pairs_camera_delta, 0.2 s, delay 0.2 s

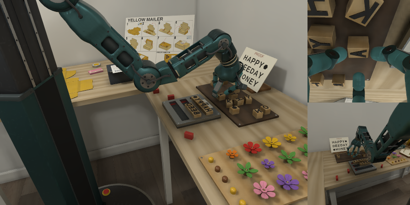R 270 -48 901, -5 61 79, -98 -18 8, 38, tips 0 -27 152, 24 14 153, -24 14 152. Base. Camera 1317, -9 -87 -49

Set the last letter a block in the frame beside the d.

position x=+1 y=+3 z=+1 rotation rx=+0.0 ry=+0.0 rz=+0.0 grip=-10 thumb thumb_x=+0 thumb_y=+5 thumb_z=-1 index index_x=-7 index_y=-4 index_z=-2 middle middle_x=+5 middle_y=-3 middle_z=-1 | base forward=+0 left=+0 turn_left=+0.0
